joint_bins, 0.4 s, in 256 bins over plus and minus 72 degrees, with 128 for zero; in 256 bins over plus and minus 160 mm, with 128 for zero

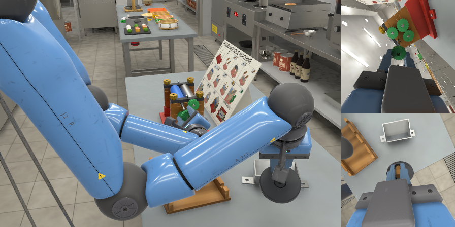R joints 11 15 104 27 -103 -60, 568 -215 167, 31 39 -87, 84 -54 6, 14. L joints -33 22 52 -84 -108 -28, 526 181 129, 24 97 0, -68 16 -71, 36. Torso joints 731. Base. Camera 113 -717 600, 34 84 -42, 92 -39 -4

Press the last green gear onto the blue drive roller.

128 128 128 128 128 128 1 136 124 133 125 134 126 0 128 128 128 128
